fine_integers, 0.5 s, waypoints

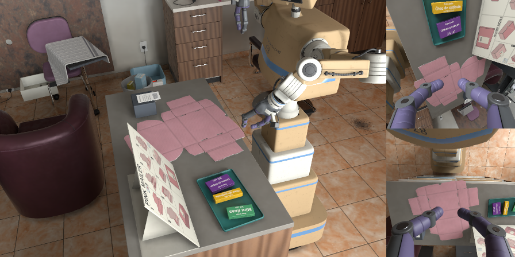R 277 50 1358, 0 0 -100, 0 100 0, 22, tips 0 -20 146, 0 19 146. L 370 403 1144, 40 -40 -83, 91 5 42, 22, tips 0 20 146, 0 -19 146. Base. Camera 779 1359 1924, -17 -78 -61, -97 25 -5
27726,5049,135758,2,-31400,15,2168,0,-1973,14611,0,1854,14636,36982,40346,114378,18321,17627,202,2196,0,1964,14640,0,-1893,14637,0,0,0

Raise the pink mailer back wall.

27763,5088,135780,5,-31406,14,2202,0,-1996,14637,0,1889,14646,43005,37286,103901,6494,23036,-5088,2218,0,1981,14646,0,-1918,14646,5,20,1
